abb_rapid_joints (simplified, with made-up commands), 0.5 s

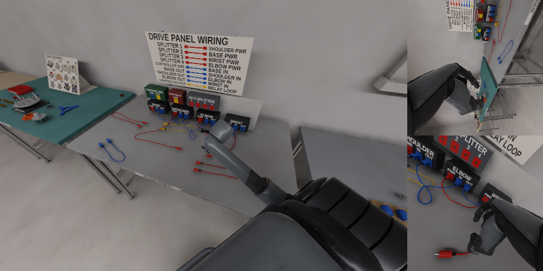R joints -1 28 -9 120 -6 -93 69, 506 -363 68, 10 4 -99, 60 -80 3, 15, tips 17 24 108, 26 68 109, 6 44 75, -13 40 66. L joints -67 89 52 135 28 -20 12, 517 391 285, 66 41 -64, -64 74 -19, 15, tips 17 -24 123, 25 -69 125, 6 -44 75, -13 -40 66. Torso joints 689. Base. Head -31 44. Camera 121 -42 598, 62 -37 -70, -51 -86 0
T_ROB_R: MoveAbsJ [-1.0,28.2,-9.1,119.8,-5.9,-93.2,69.5], v10, fine, tool0;
T_ROB_R: g_MoveTo 15.3;
T_ROB_R: Set_thumb [16.8,24.3,108.0];
T_ROB_R: Set_index [25.9,68.2,109.5];
T_ROB_R: Set_middle [5.6,44.0,75.0];
T_ROB_R: Set_ring [-13.1,40.2,66.4];
T_ROB_L: MoveAbsJ [-66.8,89.2,51.9,134.5,28.3,-20.2,12.5], v10, fine, tool0;
T_ROB_L: g_MoveTo 15.1;
T_ROB_L: Set_thumb [17.1,-24.5,123.2];
T_ROB_L: Set_index [25.5,-68.6,124.9];
T_ROB_L: Set_middle [5.6,-43.7,74.9];
T_ROB_L: Set_ring [-13.1,-40.4,66.2];
Set_torso [688.8];
Set_base [0.0,0.0,0.0];
Set_head [-31.0,44.0];

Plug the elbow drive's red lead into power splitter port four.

T_ROB_R: MoveAbsJ [-6.6,42.1,-8.9,126.2,11.3,-76.7,38.6], v150, fine, tool0;
T_ROB_R: g_MoveTo 15.1;
T_ROB_R: Set_thumb [16.9,24.1,108.0];
T_ROB_R: Set_index [25.5,68.2,109.4];
T_ROB_R: Set_middle [5.6,44.0,75.1];
T_ROB_R: Set_ring [-13.3,40.4,65.8];
T_ROB_L: MoveAbsJ [-66.7,89.1,51.8,134.6,28.2,-20.3,12.5], v10, fine, tool0;
T_ROB_L: g_MoveTo 15.5;
T_ROB_L: Set_thumb [17.1,-24.3,123.2];
T_ROB_L: Set_index [25.1,-68.6,124.9];
T_ROB_L: Set_middle [5.6,-43.3,74.3];
T_ROB_L: Set_ring [-13.2,-40.7,66.6];
